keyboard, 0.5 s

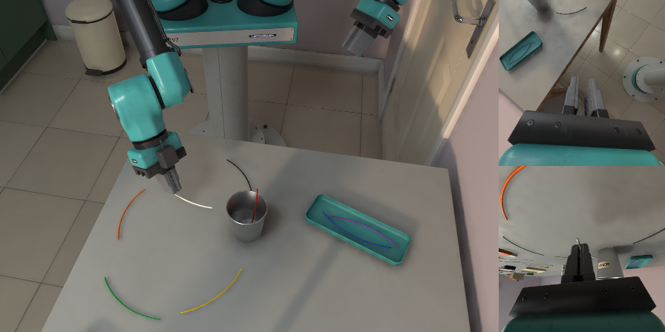R -167 694 531, 27 89 -37, 68 9 73, 2. L 227 558 811, -53 76 -38, -27 27 92, 13. Camera 768, -1 77 64, 100 1 0

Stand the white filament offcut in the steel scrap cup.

R> d15 r62 s23 k4 q14 j15 x1
